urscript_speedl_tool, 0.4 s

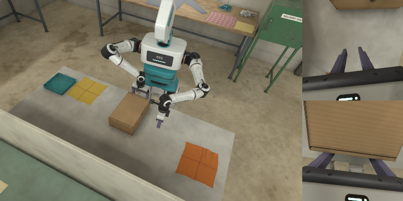R -3 1275 1118, 0 100 0, -91 0 42, 110. L 140 1148 784, -4 100 2, 30 0 96, 38. Base. Camera 1327, 5 75 65, 100 -7 0

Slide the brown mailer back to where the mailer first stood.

speedl(in_tool([0.077, 0.023, 0.000, 0.00, -0.01, -0.08]), a=5) # right
rq_move(36) # right
speedl(in_tool([-0.001, -0.011, 0.002, 0.00, -0.09, 0.00]), a=5) # left
rq_move(179) # left
set_base([0.000, 0.000, 0.000])
